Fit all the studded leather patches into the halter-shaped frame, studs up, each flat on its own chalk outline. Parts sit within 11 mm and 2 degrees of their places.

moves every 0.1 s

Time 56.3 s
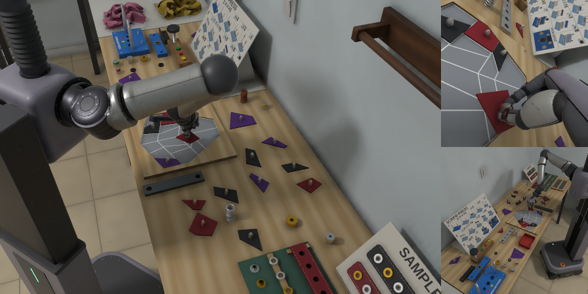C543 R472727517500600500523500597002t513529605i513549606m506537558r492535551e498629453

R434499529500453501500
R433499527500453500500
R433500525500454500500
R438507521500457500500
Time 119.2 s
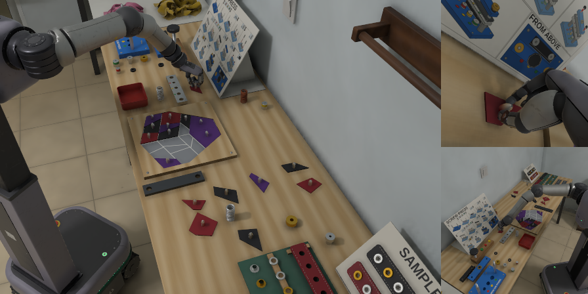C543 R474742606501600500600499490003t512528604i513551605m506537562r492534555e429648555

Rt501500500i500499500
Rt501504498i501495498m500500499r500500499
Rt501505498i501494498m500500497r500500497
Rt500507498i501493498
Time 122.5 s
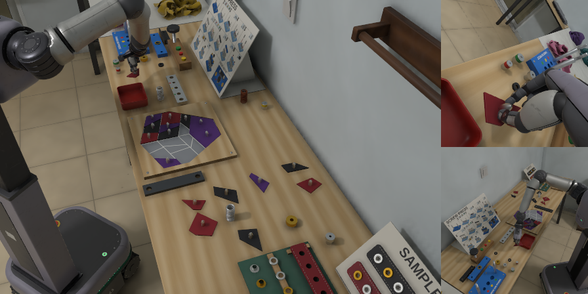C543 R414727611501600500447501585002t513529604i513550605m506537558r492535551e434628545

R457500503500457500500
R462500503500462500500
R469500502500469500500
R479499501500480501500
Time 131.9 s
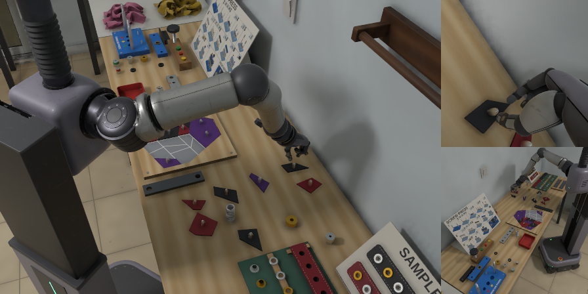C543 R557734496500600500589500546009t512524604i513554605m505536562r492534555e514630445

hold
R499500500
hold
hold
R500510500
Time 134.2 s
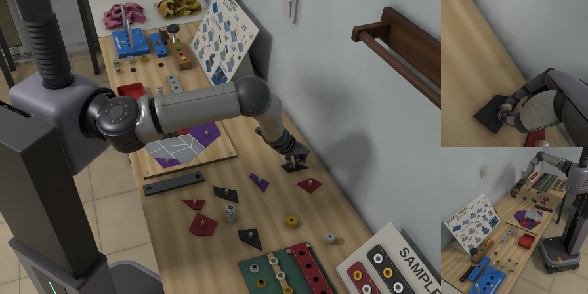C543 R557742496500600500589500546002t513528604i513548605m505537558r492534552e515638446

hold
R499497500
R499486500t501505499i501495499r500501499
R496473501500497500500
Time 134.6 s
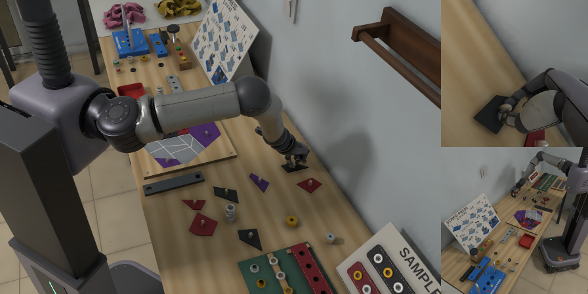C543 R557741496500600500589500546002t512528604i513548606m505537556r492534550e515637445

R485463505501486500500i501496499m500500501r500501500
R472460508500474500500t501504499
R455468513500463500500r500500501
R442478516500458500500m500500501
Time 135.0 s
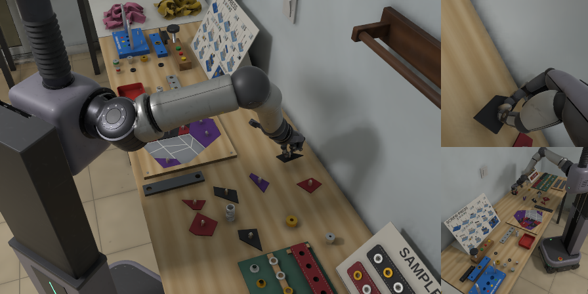C543 R551730498500600500577500563002t513528604i514549606m505537556r492535550e514627440

R434488519500455500500r500500501
R431494521500454500500i500496499m500500501
R430498521500453500500m500500501
R430499522500453500500
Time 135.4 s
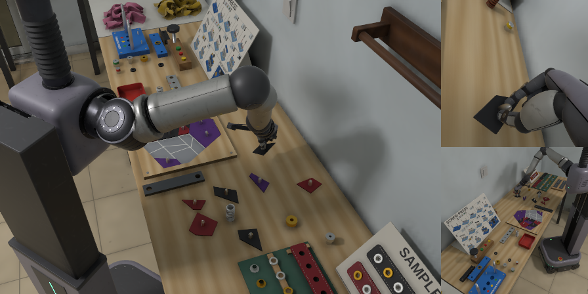C543 R530727504501600500538500592003t513528604i513549606m505537558r492535551e513625436

R429499521500453500500
R429499521500453501500
R429499521500453501500
R429500521500453501500
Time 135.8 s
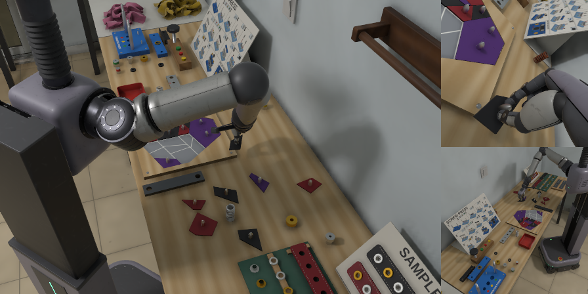C543 R509727510500600500489500599003t513528604i513549606m505537558r492535551e513626441

R429500521500453500500
R431501521500454500500
R437507519500457500500e490508543
R447515516500462500500e490515542
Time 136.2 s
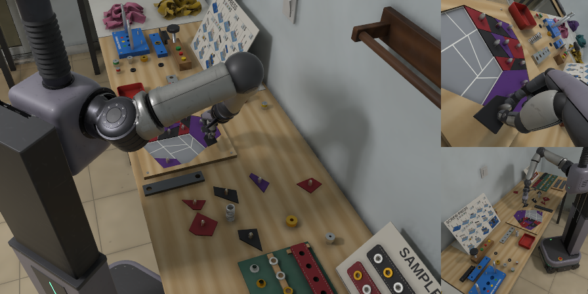C543 R487728517501600500442500582003t513528604i513549606m505537558r492535551e511627453

R464523510500472501500
R479526506500483501500
R491520502
hold
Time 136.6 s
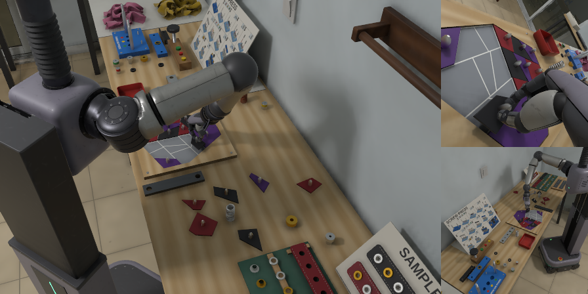C543 R479735519500600500424500565003t513528604i513549606m505537558r492535551e509633462

hold
hold
hold
R498503500502500502500
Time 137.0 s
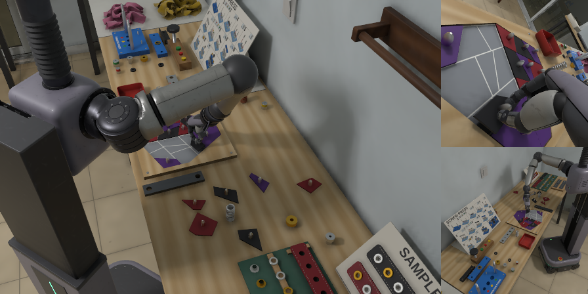C543 R478736520500600500424500565003t513528604i513549606m505537558r492535551e509634462

R498506499504500503500
R499508499
R500508500502501502500
R501506500
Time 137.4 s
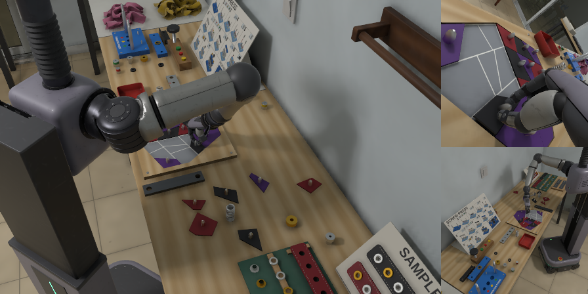C543 R478738519497600503424496565003t513528604i513549606m505537558r492535551e511639460

R501504500
R501503500
Rt500502500i501497499r500500501
R500501500t500501500i500499500r500500501
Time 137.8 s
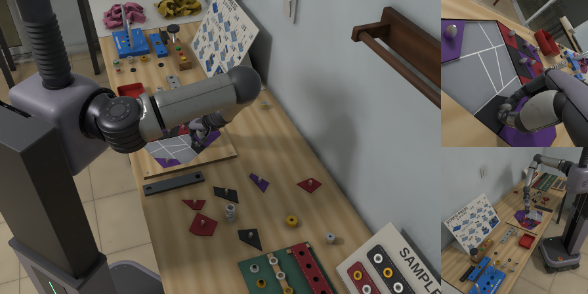C543 R479740519496600503424495565003t513528605i513549606m505537558r492535552e511640460

Rt500499500i500501500r500500499
Rt500498500i499502500r500500499
Rt500496500i499503500
Rt500496500i499504500
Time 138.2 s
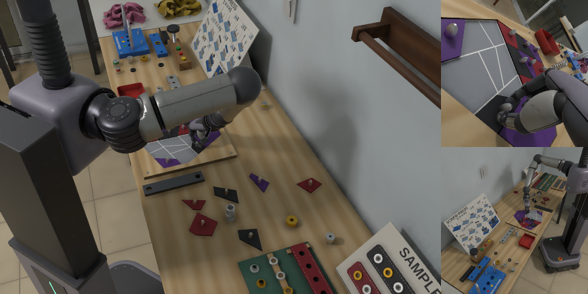C543 R479740519496600503424495565007t512525605i513551606m505537558r492535551e511640460

Rt500498500i499505500m500500501r500500502
Ri500503500m500500502r500499503
Rt500501500i500501499m500499503r500499503
Rr500499502
Rm500500502r500500502
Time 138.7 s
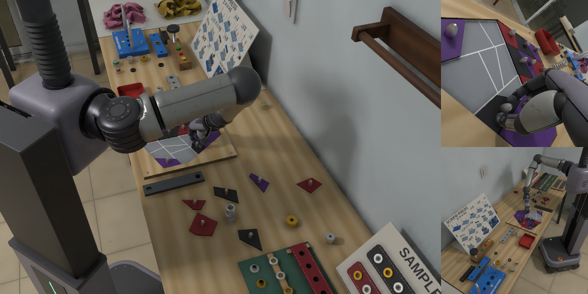C543 R479740519496600503424495565008t512524605i513554605m506536561r492534555e511640460

hold
hold
R499487500499500498500
R501475499497502496500
R513465493497511496500
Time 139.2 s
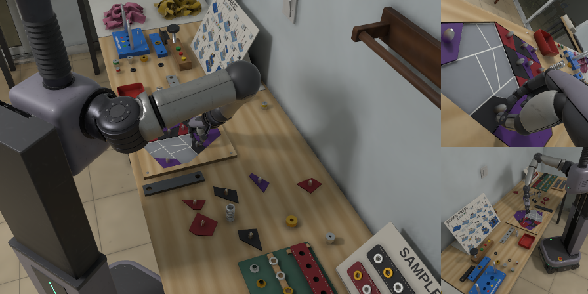C543 R479737519498600502424497565009t512524605i513554605m506537562r492534555e511637460

R529463485498522498500
R548471475499532499500
R562482468500537500500
R570492465500540500500
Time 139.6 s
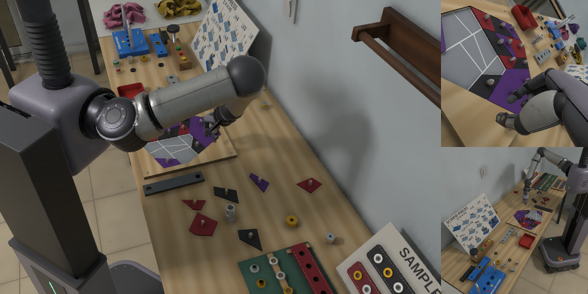C543 R494728512500600501450499587009t512524605i513554605m506537562r492534555e512627449

R573497464500541500500
R574499464500541500500
R574500463500541500500
R574500462500541500500
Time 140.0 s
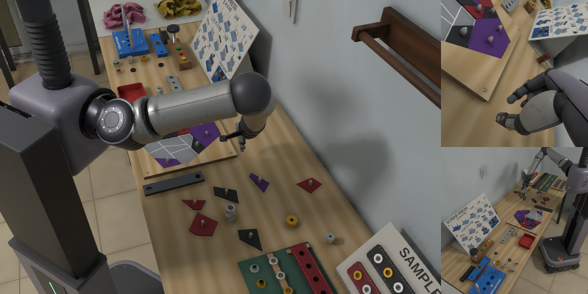C543 R518727501500600501492499600009t512524605i513554605m506537562r492534555e514626433

R574500462499541500500
R574500463499541500500
R575500463499541500500
R575499464500541500500
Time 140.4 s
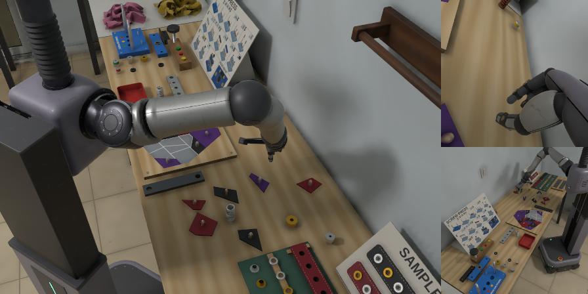C543 R541728489499600500536500593009t512524605i513554605m506537562r492534555e513627425

R574500464500541499500
R567505467500538499500
R558511471500534499500
R542517479500528500500
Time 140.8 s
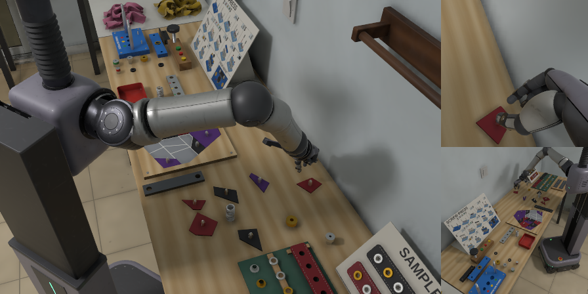C543 R562730479500600501570500572009t512524605i513554605m506537562r492534555e514628426

R528519486500521500500
R514515493500513499500
R506509497
hold
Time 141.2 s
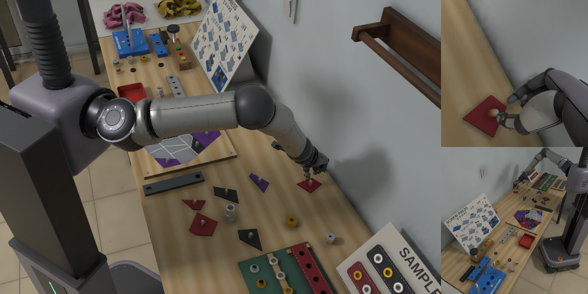C543 R568734477500600501579500561009t512524605i513554605m506537562r492534555e515633429

hold
hold
hold
R498509500499500500500e502510499
R498517499e503517499
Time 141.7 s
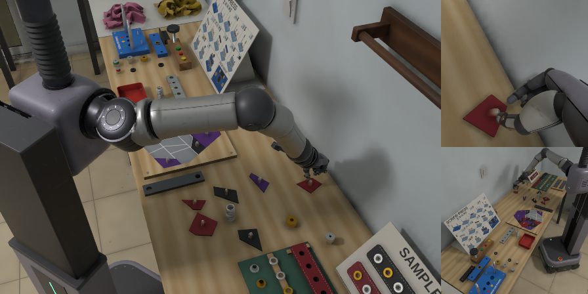C543 R568736477500600501580499561009t512524605i513554605m506537562r492534555e515634429

R498521499e503520498
R499518499e503519499
R499511500e502513499
Re501507500
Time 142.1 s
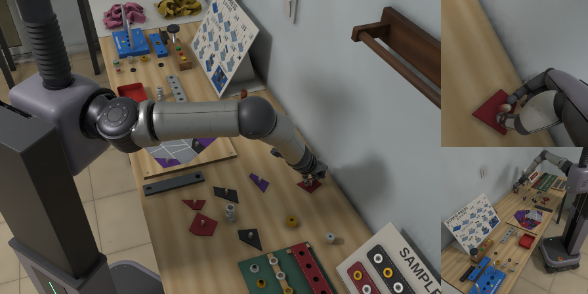C543 R568741477500600500580500560009t512524605i513554605m506537562r492534555e516639429

R499501500500500500500
R499500500t500505500i500497500
Ri500496500
Rt500505500i500496500
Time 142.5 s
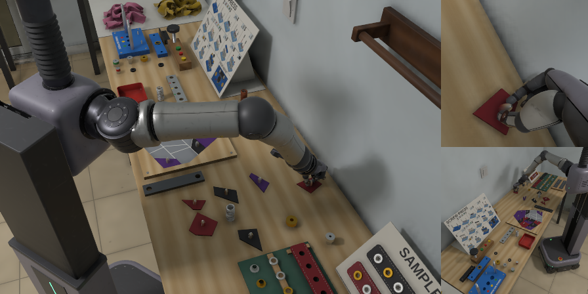C543 R568742477500600500580500560004t513528605i513552605m506537562r492534555e516640429

Rt500505500i500496500
Rt500501500i500498500
Rt501505498i501496498r500500499
Rt501507498i501494498m500500497r500500497
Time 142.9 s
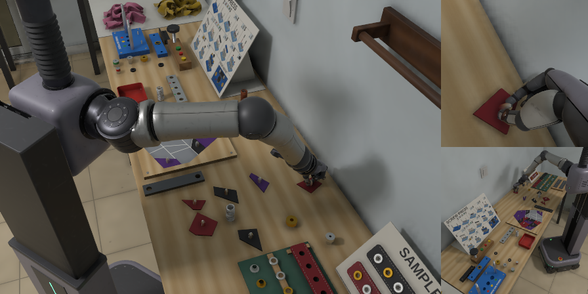C543 R568742477500600500580500560002t513529605i513551605m506537562r492534555e516640429

Rt501508498i501493498
hold
Rm500500497r500500498
Rr500500498
hold
Rm500500498r500501498
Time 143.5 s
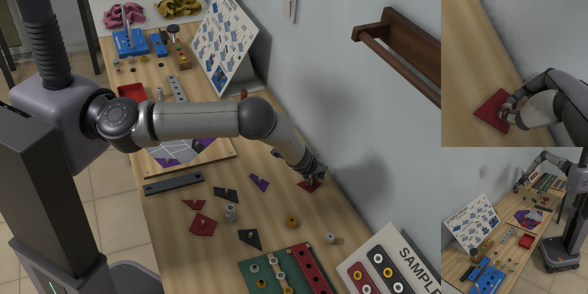C543 R568742477500600500580500560001t513530605i513550605m506537557r492534551e516640429

R499497500
R498485501t500505498i501495498
R495472503i501495499
R482460512500501500500t500504499i501496499m500500501
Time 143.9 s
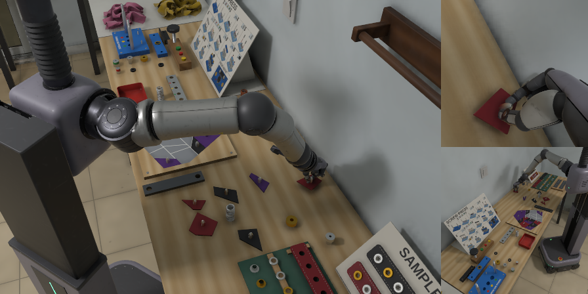C543 R567739477500600500580500560001t513530605i513550605m506537556r492535550e516637429

R465458522500502500500r500500501e490456506
R447467532499503500500e491464508
R434480540499503500500i500496499m500500501e493476512
R426491545499503500500r500500501
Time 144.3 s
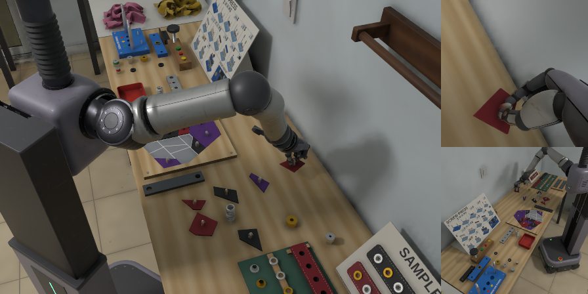C543 R551728487500600500581500558002t512530605i513551606m506537557r492535550e513625431

R422496548500503500500t501504499m500500501
R421498549500503500500
R420499549500503500500
R420499549500503500500e491502555
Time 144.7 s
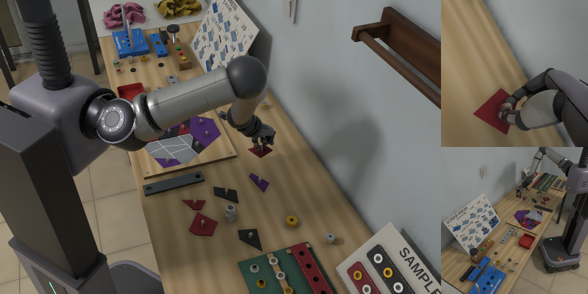C543 R527727502501600500583500555002t513530605i513551606m506537558r492535551e512623442

R420500549500503501500m500500501r500499501e487504559
R420500549500503501500e481506563
R420500548500503501500e475507565
R421500548500503500500e469510565
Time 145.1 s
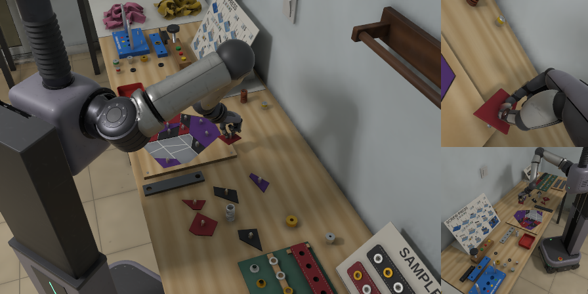C543 R503727517500600499585500552002t513530605i513551606m506537558r492534552e507624461

R424499546500503500500
R432500541
R444499533501502501500
R462500521
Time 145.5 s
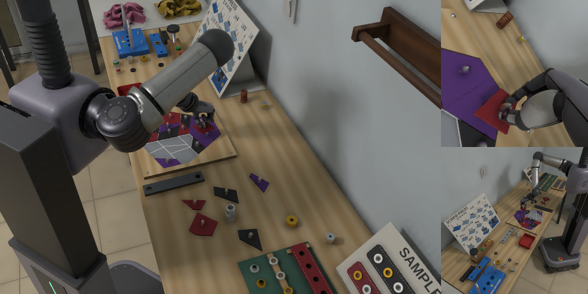C543 R483727530500600500587500550002t513530605i513551606m506537558r492534552e496627479

R479499511
hold
R497499501500500500500
hold
hold
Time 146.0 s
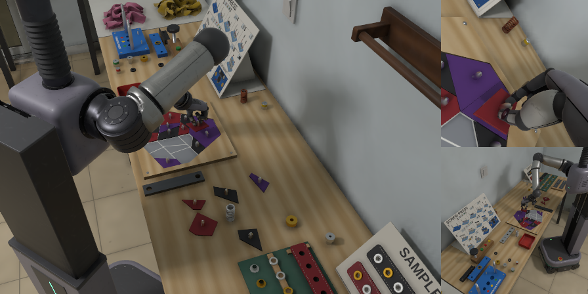C543 R479727532500600500587500550002t513530605i513551606m506537558r492534552e493628482

B499501500
B494506500
B483515500
B471525500
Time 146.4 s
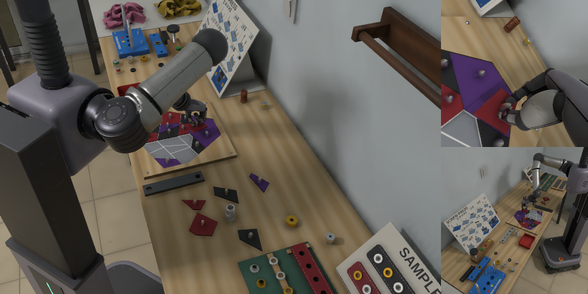C543 R477728531499600500587501549002t513530605i513551606m506537558r492534552e490628481

B462533500
B457538500
B456539500
B459535500
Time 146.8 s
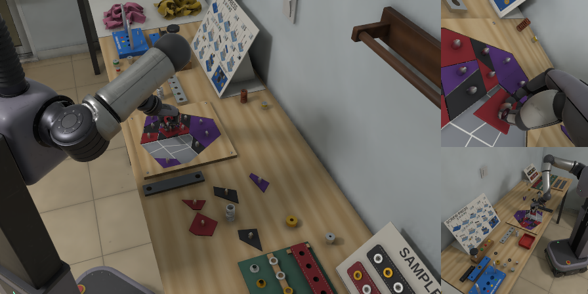C543 R453727524500600500587500550002t513530605i513551606m506537558r492534552e468628474

B467529500
B478520500
B490509500
hold
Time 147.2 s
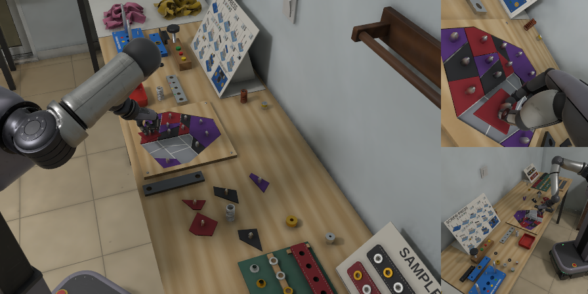C543 R440727519500600500587500550002t513530605i513551606m506537558r492534552e455628470

hold
hold
hold
hold
